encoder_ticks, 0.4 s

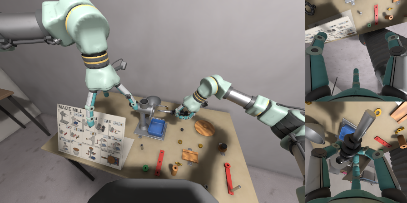R joints 75 42 -74 95 -115 88 39, 552 -145 993, 10 43 -90, -97 25 1, 29, tips 0 -45 149, 11 4 146, -9 5 146. L joints 124 37 -97 114 -97 112 -50, 399 147 1199, 0 0 -100, 0 -100 0, 142, tips 0 82 147, 71 -41 147, -71 -41 147. Torso joints 422. Base. Camera 113 1 1466, 76 1 -65, 1 -100 0
2904,2526,1208,3126,745,3044,2486,29,0,-45,149,11,4,146,-9,5,146,3454,2464,946,3347,949,3318,1480,142,0,82,147,71,-41,147,-71,-41,147,422,0,0,2048

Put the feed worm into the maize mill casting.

2880,2511,1205,3118,724,3013,2504,14,0,-30,147,9,-4,143,-7,-7,141,3454,2465,946,3348,949,3317,1480,142,0,82,147,71,-41,147,-71,-41,147,422,0,0,2048
